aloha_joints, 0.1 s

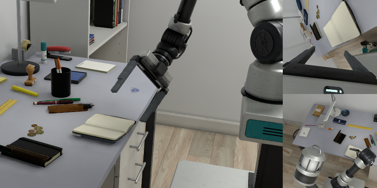R joints 44 40 15 129 69 48 -48, 419 16 103, 33 74 -59, -60 -32 -73, 128. Torso joints 152. Camera 121 1307 647, 19 -91 -36, -97 -22 6
[0.771, 0.704, 0.254, 2.252, 1.197, 0.836, -0.833, 1.00, 0.152]

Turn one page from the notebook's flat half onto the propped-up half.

[0.761, 0.774, 0.250, 2.197, 1.201, 0.822, -0.847, 1.00, 0.152]
